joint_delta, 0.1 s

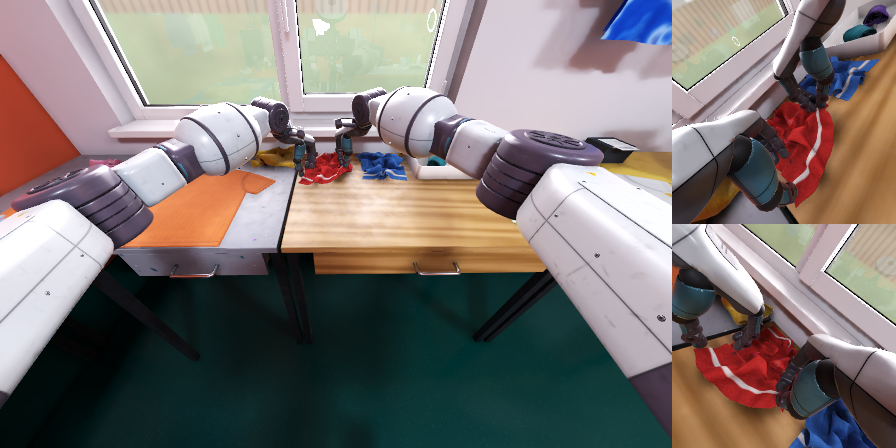R joints 123 15 -86 46 79 -54 12, 1067 -33 821, 0 1 -100, 93 37 0, 0, tips 23 51 152, 30 69 155, 6 65 153. L joints 116 25 -74 58 72 -56 6, 1042 115 810, 3 -1 -100, -90 44 -4, 42, tips 21 -26 153, 30 -89 155, 6 -89 154. Torso joints 266. Base. Head 0 42. Camera 266 0 1221, 74 0 -67, 0 -100 0

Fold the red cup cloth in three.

Rt500512496i499488496m500499499 L497500500501497504501501t500500500i500500500m499500500 B500500500
